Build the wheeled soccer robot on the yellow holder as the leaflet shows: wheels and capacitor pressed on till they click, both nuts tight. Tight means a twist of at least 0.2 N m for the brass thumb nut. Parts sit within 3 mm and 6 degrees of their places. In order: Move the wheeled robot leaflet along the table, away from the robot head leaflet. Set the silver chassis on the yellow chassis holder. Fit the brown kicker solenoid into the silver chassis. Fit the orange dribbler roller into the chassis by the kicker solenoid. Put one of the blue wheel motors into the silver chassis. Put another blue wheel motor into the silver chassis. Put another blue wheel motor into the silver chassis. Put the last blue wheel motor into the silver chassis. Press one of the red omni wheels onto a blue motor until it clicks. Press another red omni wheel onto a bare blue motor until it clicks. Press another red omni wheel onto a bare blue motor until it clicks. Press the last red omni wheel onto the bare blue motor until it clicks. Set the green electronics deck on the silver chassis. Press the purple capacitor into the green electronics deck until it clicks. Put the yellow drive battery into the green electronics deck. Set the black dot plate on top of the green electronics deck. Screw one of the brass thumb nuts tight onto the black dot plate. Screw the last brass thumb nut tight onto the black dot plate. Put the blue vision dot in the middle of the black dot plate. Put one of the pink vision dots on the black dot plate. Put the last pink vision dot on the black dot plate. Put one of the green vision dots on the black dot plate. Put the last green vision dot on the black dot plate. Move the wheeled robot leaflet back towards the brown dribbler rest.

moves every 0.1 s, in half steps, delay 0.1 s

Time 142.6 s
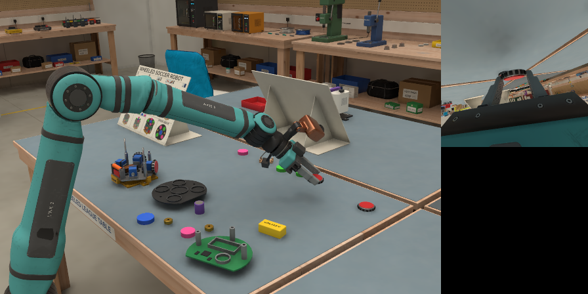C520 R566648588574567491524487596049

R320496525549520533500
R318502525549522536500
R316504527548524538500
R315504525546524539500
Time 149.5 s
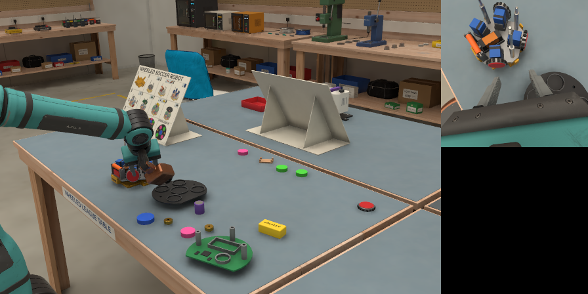C520 R437647609496582557595486528060

R669500457491458457500
R671502456489458458500
R671500456489458458512
R672500457488458457500
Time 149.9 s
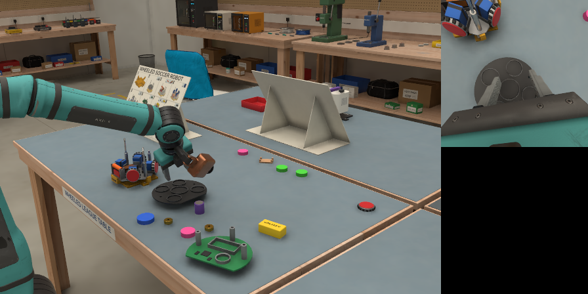C520 R464647602502585552580467551060

R670500459486458458500
R670500459486458458500
R670502459486458461500
R672502457485458462500
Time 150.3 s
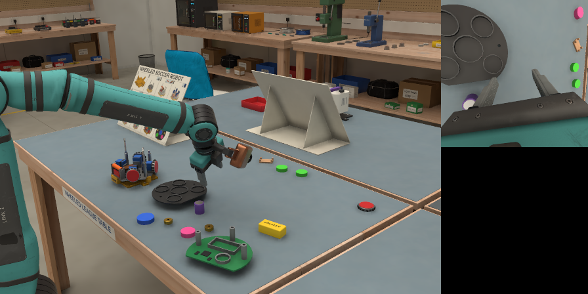C520 R492647595509588547556456570072

R672500457483456461500
R671500456482456462500
R669500457482456462500
R670500459480456464500
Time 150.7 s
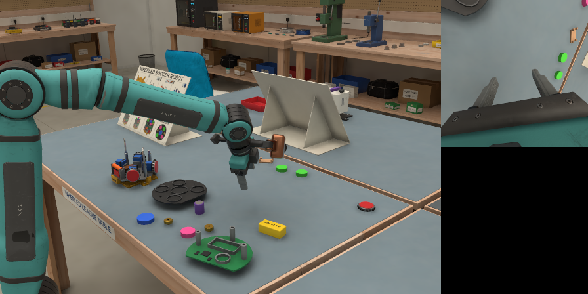C520 R519647588516589542527455585072

R670500459479456465500
R670500459479456465500
R670500459478456466500
R670498459478456466500
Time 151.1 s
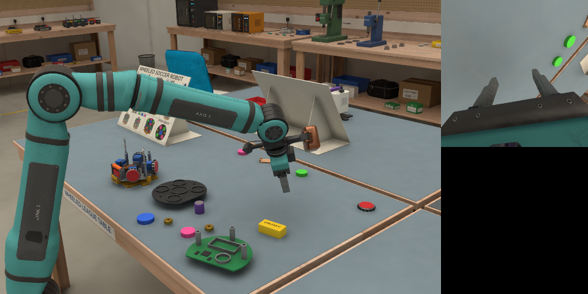C520 R547647580523590537497463593072

R670498459476456468500
R669498460475454466500
R667500461475456469500
R660502462475458469500
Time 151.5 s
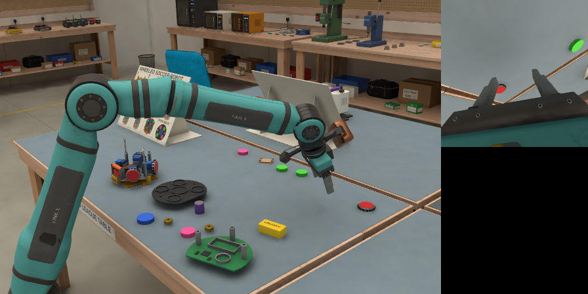C520 R574647573530590531468479592072

R645506466476462473500
R613512473480468478500
R577516481485478484500
R543512491
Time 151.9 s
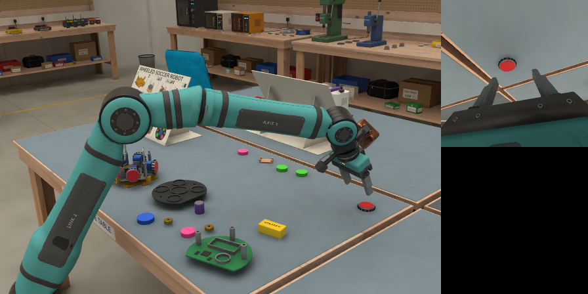C520 R597649567536590526447496585072

hold
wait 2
R499498501
R499498501500498500500
hold
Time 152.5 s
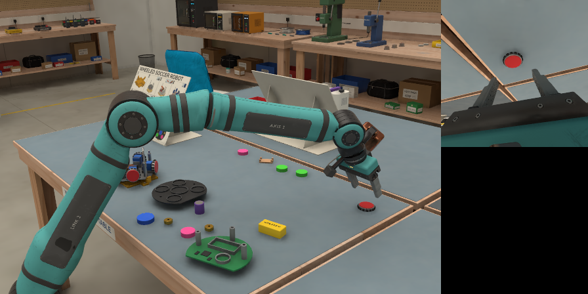C520 R601651566538589525445500583072

hold
hold
hold
hold
hold
R496496501
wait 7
R498504504508500488500
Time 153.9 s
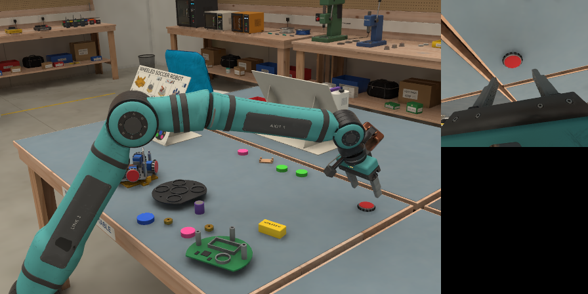C520 R601651567538589526444500583072

R503512506517500477500
R504518507523500466500
R505520506526500463500
R504522504526502463500
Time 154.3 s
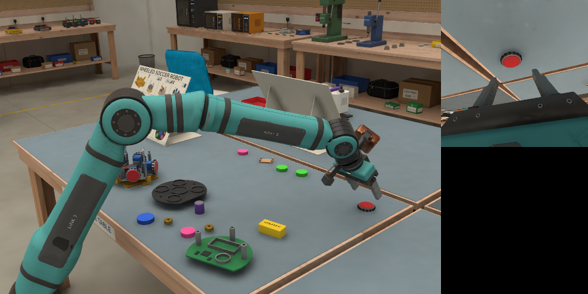C520 R601653568548581533443500582072

R504524502524502464500
R503526500521502467500
R503530500518502473500
R501532501
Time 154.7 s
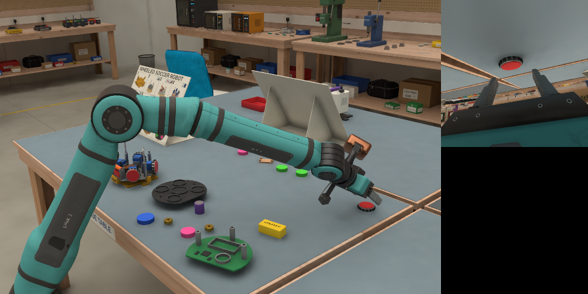C520 R602657568563565543444500583072

R500530500
R499520501
hold
hold
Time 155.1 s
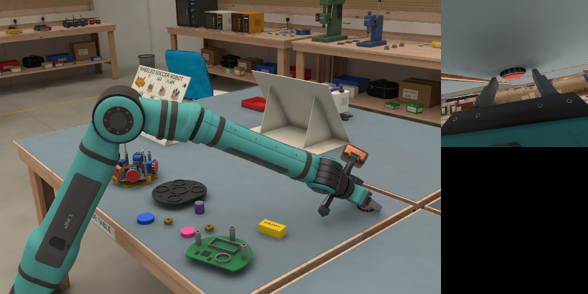C520 R603662568566560544445500583072

R496498501500500500460
R497496500500500500460
R497496500500500500460
R497496500500500500490
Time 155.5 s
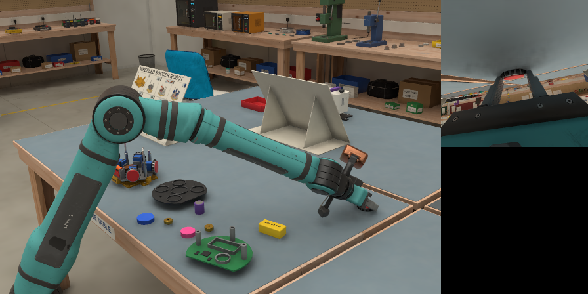C520 R603663568566560544445500583049

R497496500500500500490
R497496500500500500490
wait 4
R499468501
R499434501
R499386501
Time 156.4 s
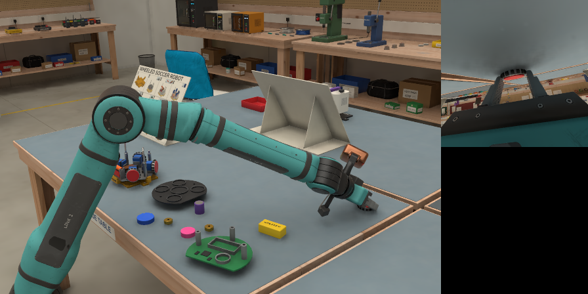C520 R603661568566560544444500583049

R494352500
R481334506499498499500
R463334512496496496500
R425362528485492492500
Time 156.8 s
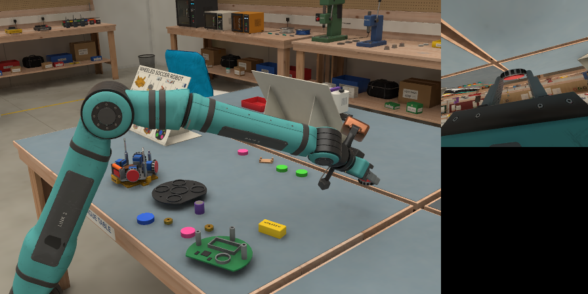C520 R602638569566560545444500583049

R386398541474486489500
R356438553464482487500
R342470558461478487500
R336490560458476487500
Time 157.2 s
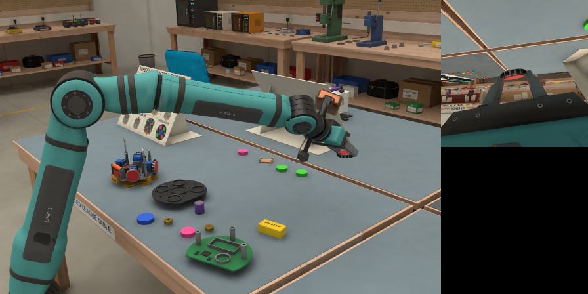C520 R584623576567563541438515577049

R333498560457474488500
R333500560454474488500
R333498560452472489500
R333500560451470491500
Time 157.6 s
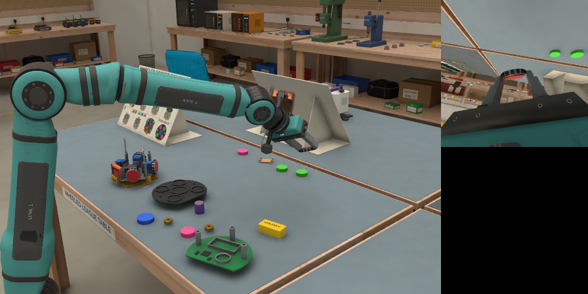C520 R558622586566567534431538561049

R333500560451470491500
R333500560449468492500
R333498560449468492500
R333498560449466495500
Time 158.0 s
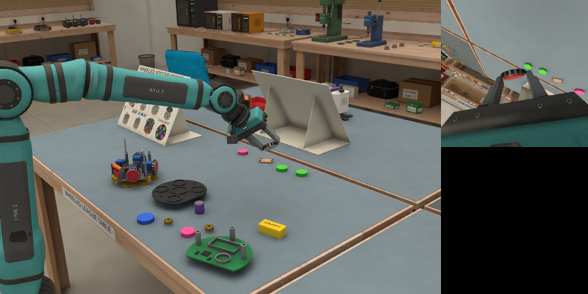C520 R531623596565572525425556535049

R332498559449466495500
R333500557448464496500
R333500557448464496500
R334500559448464499500
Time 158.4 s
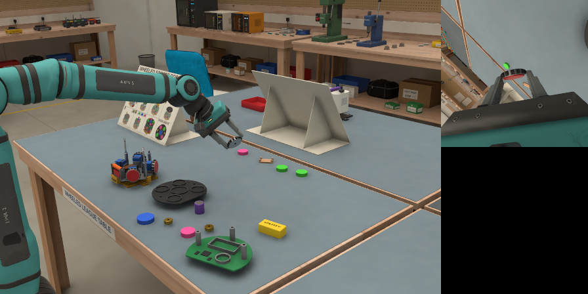C520 R504623606564575516423564502049

R333500560449464500500
R333500560449464503500
R333498560449464503500
R333500560450464505500
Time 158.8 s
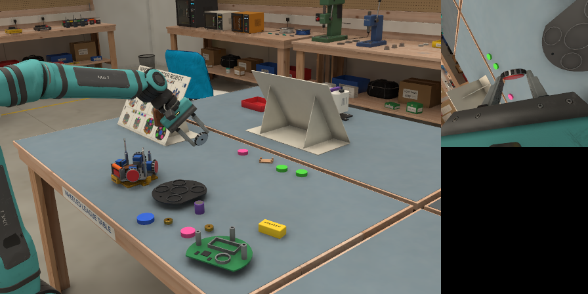C520 R477623616562578506427560468049

R333500560450464505500
R332500559452464506500
R332498559453464508500
R332498559454466509500
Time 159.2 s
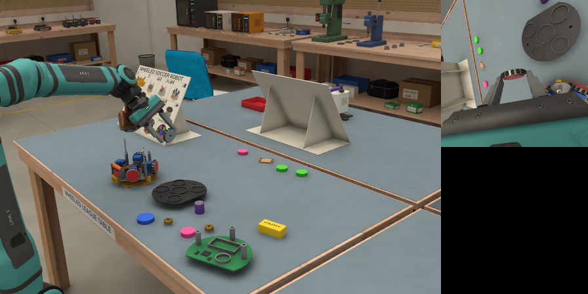C520 R451623626561579496436546439049

R333498560456468511500
R333500560456468511500
R331502561457470512500
R332510559457470512500
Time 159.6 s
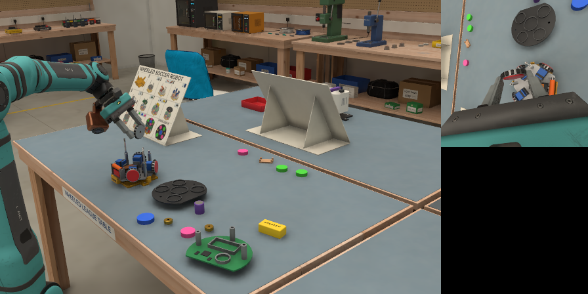C520 R424623637559580487447526419049

R337526556460472512500
R360562549467476511500
R389602539476482509500
R430634524
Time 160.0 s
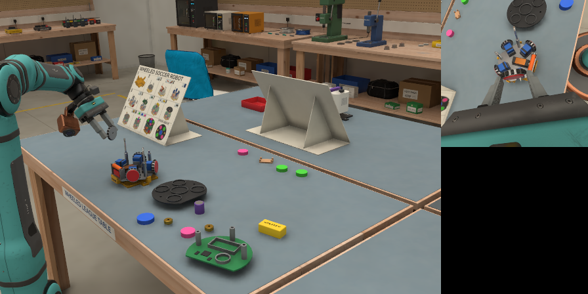C520 R399629646557580480460505408049

R464648511
R492628500
R509596495
R517552490500500503500
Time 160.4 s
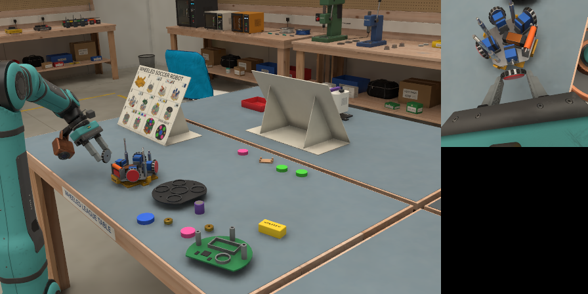C520 R393651648556579477463500407049

R520524490
R515506492
hold
hold
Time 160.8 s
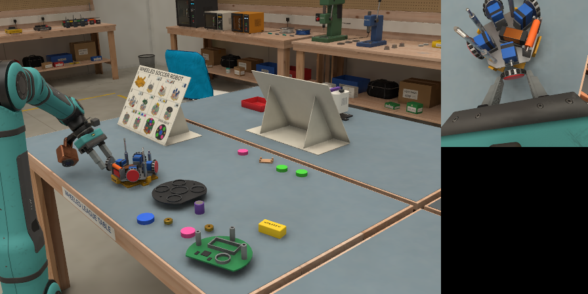C520 R396656647555580477463500407049

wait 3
R502496496
R503498494
hold
hold
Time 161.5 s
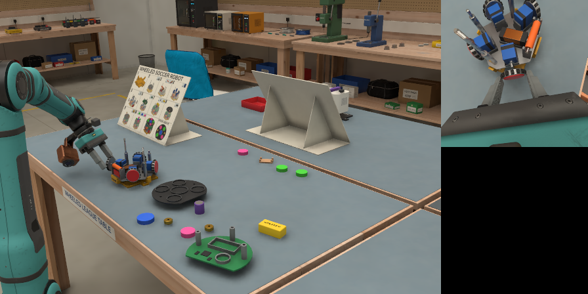C520 R397656647555580477463500407049

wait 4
R500496497
R504496496
R507496496
R510498493
R512498492
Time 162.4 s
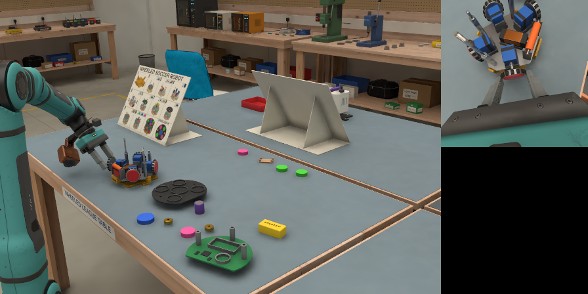C520 R398656647555580477463500407049

R513498491501500499500
R515496492
R513496494
R513496494
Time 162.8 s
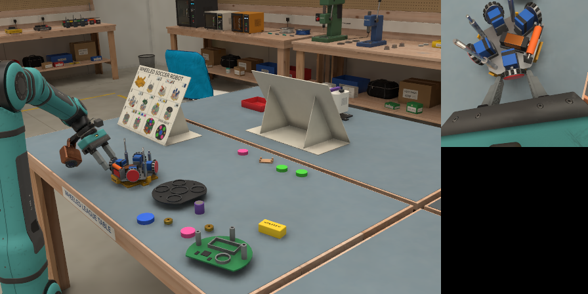C520 R400656646556580478463500407049

R513496494
R510496493
hold
hold
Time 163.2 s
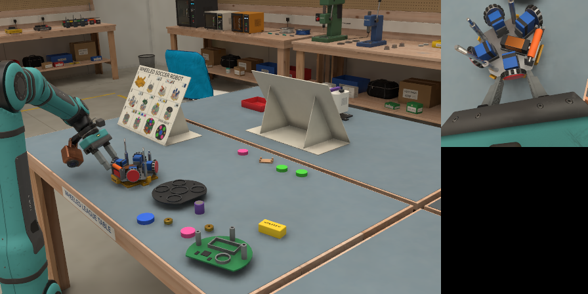C520 R401656645555580478463500407049

hold
R500498497
R496498498
R494498500
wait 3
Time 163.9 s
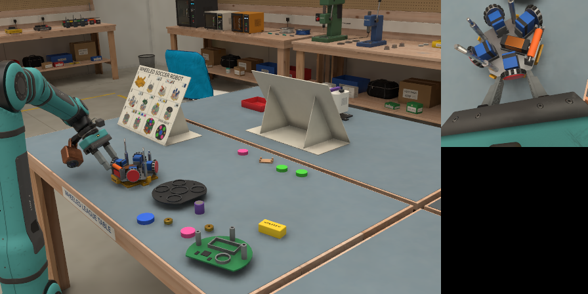C520 R401656645556580478463500407049

R499498499500500500511
hold
hold
hold
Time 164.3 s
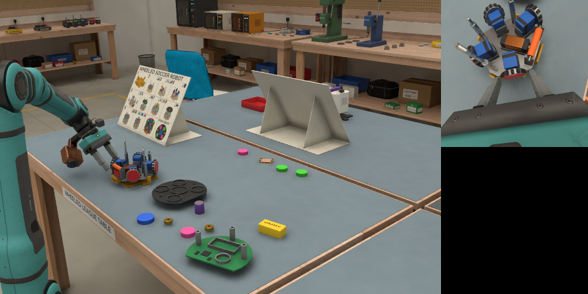C520 R401656645556580478463500407060

R490486501
R476464506
R466434501504504502500
R465406486513514502500
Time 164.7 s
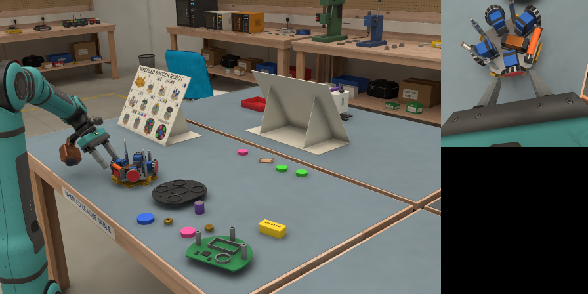C520 R399653646556580478463500407060

R492408450521524505500
R537432413527532506500
R576464382528538507500
R597486369529540508500
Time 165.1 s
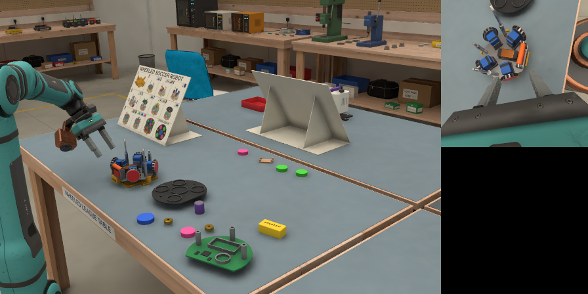C520 R399640638551584480451509413060

R601492365529540508500
R603496363528540507500
R604496365525542507526
R604496365525542507500
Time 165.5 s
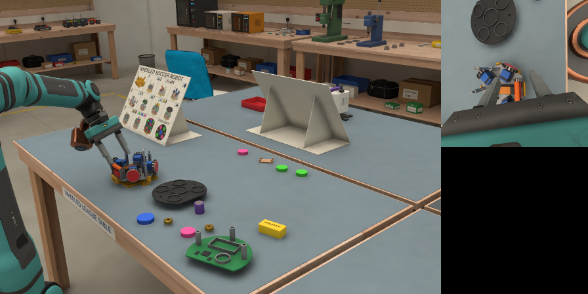C520 R415639616543589483432519429060

R601496370524542508500
R595494376522538507500
R591496383520538507500
R589496387517536506500
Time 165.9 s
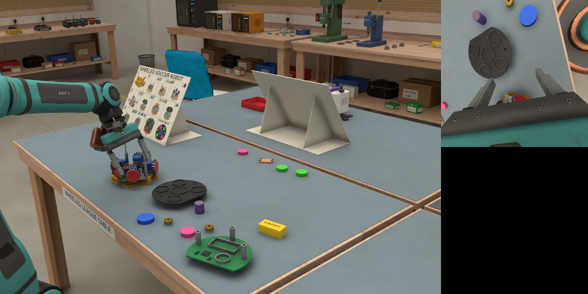C520 R431639595534593486417524450086

R586496389517536506500
R586496389514536506500
R584496391514536506500
R584496391514536506500
